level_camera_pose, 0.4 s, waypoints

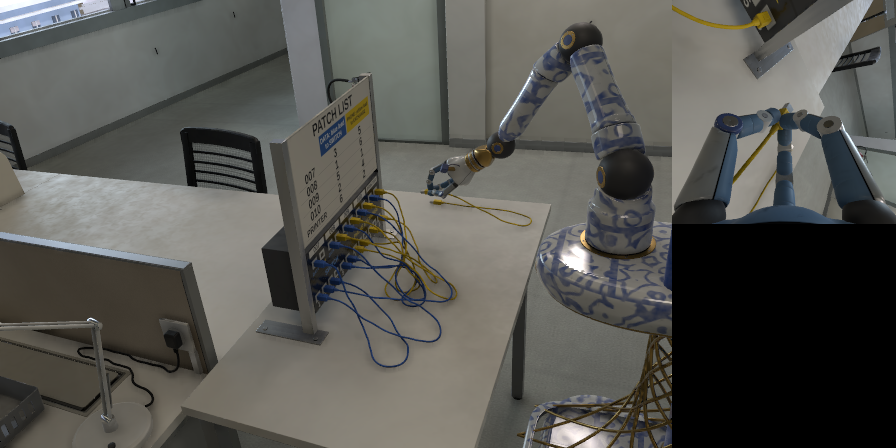R 188 799 1652, -73 60 34, 10 -40 91, 5, tips 0 -13 145, 3 1 140, -12 8 145. Base. Camera 938, -6 47 88, 99 12 0
R547700663427560534510460591005t500500500i500500500m500500500 B500500500

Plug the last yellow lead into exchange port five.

R534698644425556536512459590000t499514492i502501501m515481487
